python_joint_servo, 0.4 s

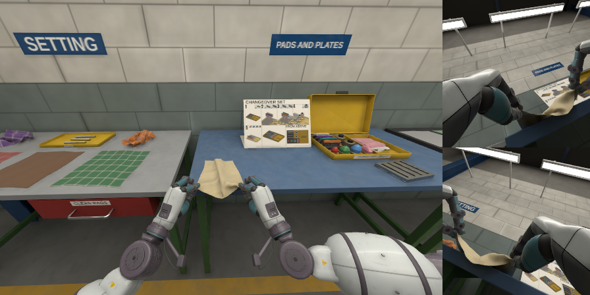R joints 93 58 -97 128 -66 -63 122, 687 -87 891, 88 37 -29, 28 8 96, 0, tips 19 48 154, 30 63 155, 5 64 154. L joints 34 34 -23 128 -66 -18 95, 685 104 892, 89 -37 -27, -27 6 -96, 0, tips 20 -50 154, 31 -63 155, 6 -64 155. Torso joints 323. Base. Camera 257 0 1300, 88 0 -48, 0 -100 0
right.servo_j([1.629, 1.012, -1.695, 2.227, -1.155, -1.106, 2.123])
right.gripper.move(0.000)
right.move_thumb(0.019, 0.048, 0.154)
right.move_index(0.030, 0.063, 0.155)
right.move_middle(0.005, 0.064, 0.154)
left.servo_j([0.592, 0.596, -0.402, 2.229, -1.150, -0.307, 1.664])
left.gripper.move(0.000)
left.move_thumb(0.020, -0.050, 0.154)
left.move_index(0.031, -0.063, 0.155)
left.move_middle(0.006, -0.064, 0.155)
torso.move(0.323)
base.move(0.000, 0.000, 0.000)

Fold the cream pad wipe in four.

right.servo_j([1.735, 1.052, -1.656, 2.303, -0.840, -1.019, 2.028])
right.move_thumb(0.023, 0.065, 0.148)
right.move_index(0.030, 0.051, 0.150)
right.move_middle(0.006, 0.060, 0.152)
left.servo_j([0.835, 0.819, -0.597, 2.307, -0.659, -0.586, 1.457])
left.move_thumb(0.024, -0.074, 0.145)
left.move_index(0.029, -0.046, 0.148)
left.move_middle(0.006, -0.057, 0.151)
